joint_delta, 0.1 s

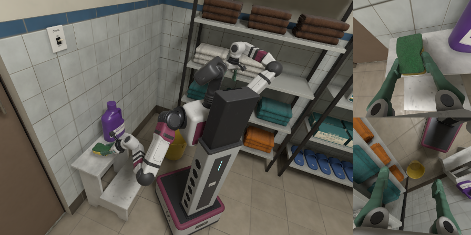R joints 16 144 104 -34 94 -167, 270 -287 984, 0 0 -100, 0 100 0, 100. L joints -37 37 126 -18 -64 -101, 264 510 597, 50 61 -61, 79 -61 3, 45. Torso joints 480. Camera -589 557 1512, 68 -40 -61, -42 -90 12

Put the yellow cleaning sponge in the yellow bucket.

L582396570535382361498
